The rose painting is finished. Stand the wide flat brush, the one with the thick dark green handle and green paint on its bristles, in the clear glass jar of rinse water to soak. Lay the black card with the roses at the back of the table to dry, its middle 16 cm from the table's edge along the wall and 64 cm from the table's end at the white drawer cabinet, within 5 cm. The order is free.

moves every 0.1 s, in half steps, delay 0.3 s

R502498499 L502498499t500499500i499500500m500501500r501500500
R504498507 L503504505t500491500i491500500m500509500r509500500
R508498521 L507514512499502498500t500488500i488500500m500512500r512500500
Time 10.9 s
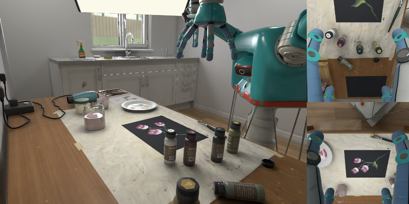C516 R545497463500600500485500401126t500427623i572500623m500572623r428500623e562457533 L537506384501600500516500599126t500573623i573500623m500427623r427500623e584466330

R512496542 L512530523500506496500t500489500i489500500m500511500r511500500
R517496562 L516548534500510496500t500492500i489500500m500511500r511500500
R522498574 L522564543499512494500t500494500i489500500m500511500r511500500
R524498577 L525576553498512492500t500495500i489500500m500511500r511500500
R519498566e516500565 L527582556499514491500t500495500i489500500m500511500r511500500
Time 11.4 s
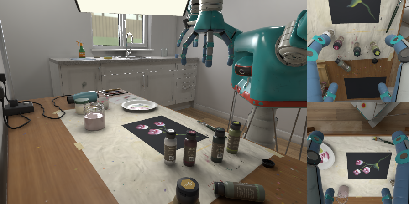C516 R547497472499600500485500401126t500427623i572500623m500572623r428500623e562457542 L539513389503600500520500598105t500559623i559500623m500441623r441500623e581466331

R513498548 L532582556499514491500t500494500i489500500m500511500r511500500
R510498527 L537582552499514491500t500492500i489500500m500511500r511500500e439514535
L540582550499514491500t500492500i488500500m500512500r512500500
R501496502 L544578548499514491500t500491500i488500500m500512500r512500500
L547576546499514491500t500492500i489500500m500511500r511500500
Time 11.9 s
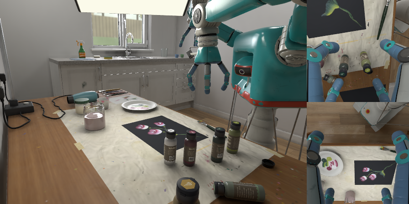C516 R551497487499600500485499401126t500427623i572500623m500572623r428500623e565458557 L547536403512599496533500594080t500550624i543500624m500457624r457500624e566470338

L543566539500512493500t500489500i494500500m500506500r506500500
L536552532500508496500t500488500i495500500m500504500r504500500
L527536521501506497500t500496499i497500499m500503499r503500499
L516520511501504497500t500493498i487500496m500513496r513500496e484510517
L508506505t500496500i499500500m500501500r501500500
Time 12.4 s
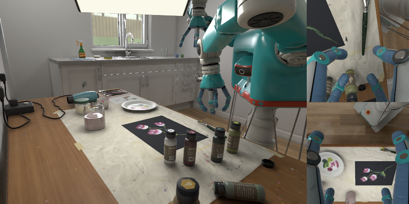C516 R551497487500600500485500401126t500427623i572500623m500572623r428500623e566458557 L558556415518598493543498590053t500536624i530500624m500470624r470500624e550479350

L502500503t500492499i492500498m500508498r508500498
Lt500488496i488500495m500512495r512500495
Lt500500501i504500501m500496501r496500501
Lt500503501i508500502
hold
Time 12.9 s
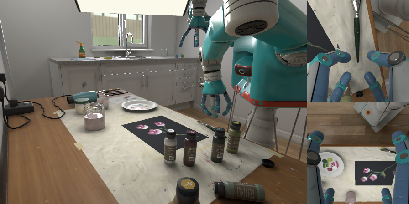C516 R551497487500600500485500401126t500427623i572500623m500572623r428500623e566458557 L561559417520598493545497589033t500525622i520500621m500479621r479500621e547481352

L502496499
R504496500 L502494499
hold
hold
hold
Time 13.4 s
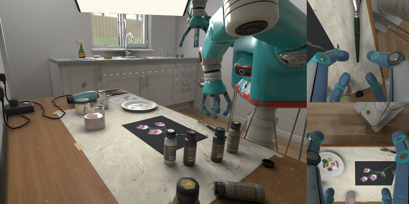C516 R551497487500600500485500401126t500427623i572500623m500572623r428500623e566458557 L561559417520598493545497589043t500528623i528500623m500472623r472500623e548481352

L504508500t500497500i497500500m500503500r503500500
L509520499t500495499i492500498m500508498r508500498
L513532499498498501500t500498500i498500500m500503500r503500500
L513542499498496501500t500494498i491500497m500509497r509500497
L512546500t500488495i483500493m500518492r518500492
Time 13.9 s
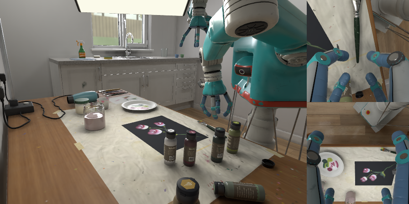C516 R552497487500600500485500401126t500427623i572500623m500572623r428500623e566458557 L561561417520598493545497589038t500526623i526500623m500474623r474500623e547482352

L509546499500498500500t500499500i498500500m500502500r502500500
L505536501t500504503i507500503m500493503r493500503
L503526501
L502518499
L502510499
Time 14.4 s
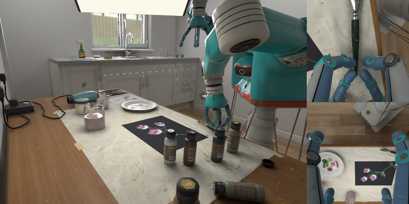C516 R552497487500600500485500401126t500427623i572500623m500572623r428500623e566458557 L564574417520598493543498590025t500521621i518500621m500483621r483500621e544491355

L500504500
hold
hold
L502500499
L502502499
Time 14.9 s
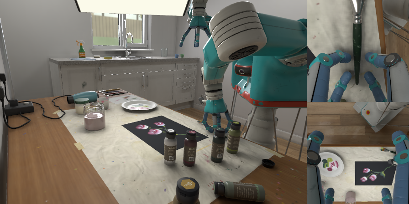C516 R552497487500600500485500401126t500427623i572500623m500572623r428500623e566458557 L564577417519598493543498590035t500524624i523500622m500476623r476500623e544493355

L502504499i503500502
L502506499i504500502
L503506498
Li506500503
Li507500504
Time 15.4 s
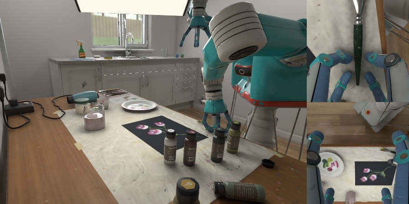C516 R552497487500600500485500401126t500427623i572500623m500572623r428500623e566458557 L563577417519598493543498590036t500524624i521500621m500476623r476500623e544494355

Li508500504
Li509500504
L506506499i510500504
Lt500494499i503500503m500504500r504500500
Li500500502m500505500r505500500
